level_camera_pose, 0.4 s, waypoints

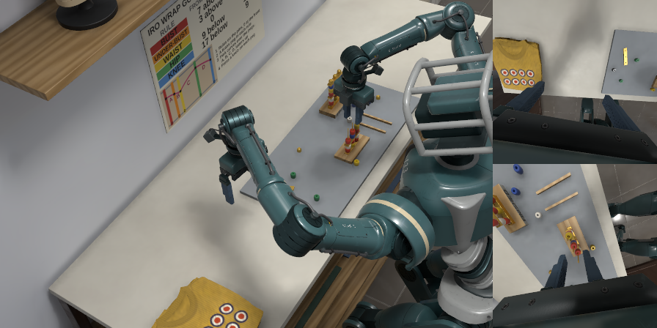R 178 1335 1443, -1 100 1, 71 1 -71, 31. L -121 1202 1087, 0 100 0, 68 0 73, 110. Base. Camera 2289, -7 72 69, 99 10 0
R544834611499600501571501429031 L470801522500600500568500573110 B500500500

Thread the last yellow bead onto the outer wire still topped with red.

R545832605500600501531501405031 L470800522
